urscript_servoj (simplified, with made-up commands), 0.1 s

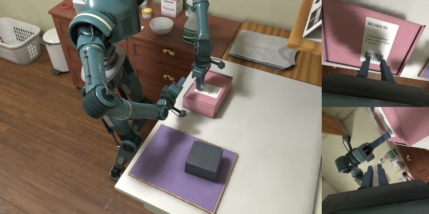R joints 80 64 -126 110 -144 -43 133, 385 -120 172, 24 97 -1, -34 7 -94, 14. L joints 97 1 -120 80 -77 63 60, 455 -33 95, 0 0 -100, -23 -97 0, 28. Torso joints 454. Base. Camera 560 -1064 1027, -19 66 -73, 96 27 -1
right: servoj([1.3907, 1.1181, -2.1962, 1.9226, -2.5181, -0.7519, 2.3184])
right: rq_move(223)
left: servoj([1.6887, 0.0226, -2.0882, 1.3885, -1.3360, 1.0930, 1.0432])
left: rq_move(189)
set_torso([0.454])
set_base([0.000, 0.000, 0.0000])

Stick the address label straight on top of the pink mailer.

right: servoj([1.3899, 1.1180, -2.1960, 1.9228, -2.5178, -0.7513, 2.3174])
left: servoj([1.6714, 0.0200, -2.0985, 1.3872, -1.3485, 1.0793, 1.0495])
set_base([0.000, 0.000, 0.0003])
